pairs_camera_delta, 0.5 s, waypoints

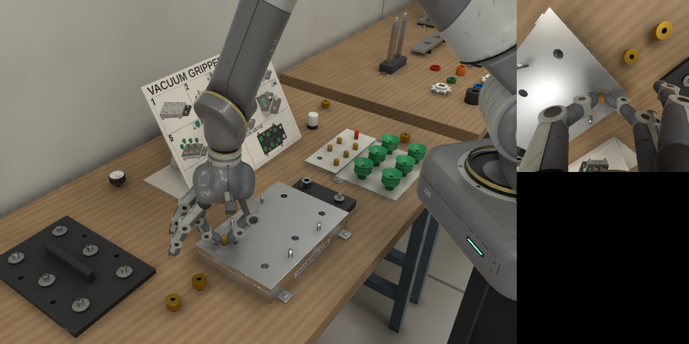R -69 123 968, -6 83 56, -99 3 -14, 9, tips 0 -20 175, 30 94 176, 0 13 178, -30 94 176. Base. Camera 1510, 0 -83 -56

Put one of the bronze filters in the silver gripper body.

position x=+0 y=-5 z=-3 rotation rx=+0.0 ry=+0.1 rz=+0.1 grip=+14 thumb thumb_x=+0 thumb_y=-10 thumb_z=+0 index index_x=+0 index_y=+7 index_z=-3 middle middle_x=+0 middle_y=+11 middle_z=-1 ring ring_x=+0 ring_y=+7 ring_z=-3 | base forward=+1 left=+0 turn_left=+0.0
